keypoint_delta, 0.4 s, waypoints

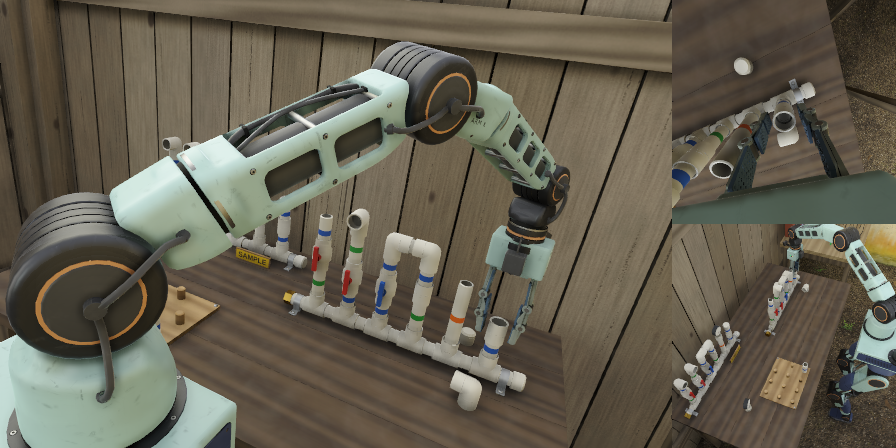R 360 439 678, 1 100 -1, 84 -1 -54, 48. Base. Camera 564, 5 37 93, 99 -12 0

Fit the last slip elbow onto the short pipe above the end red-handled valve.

R497441497
